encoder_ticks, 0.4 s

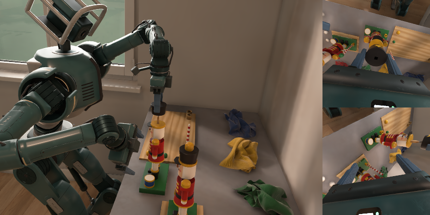R joints 132 100 -126 126 -63 66 -145, 356 -284 978, 26 63 -73, 10 73 67, 110. L joints 120 -1 -98 80 120 -88 77, 401 -86 1063, 2 0 -100, 2 100 0, 56. Torso joints 343. Base. Camera 500 -1062 1501, -8 91 -41, 99 11 5
3551,3184,619,3480,1329,2795,403,110,3418,2038,932,2957,3418,1051,2923,56,343,0,0,2048

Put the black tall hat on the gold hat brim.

3551,3184,619,3480,1329,2794,403,110,3408,2039,926,2967,3408,1063,2929,46,343,0,0,2048
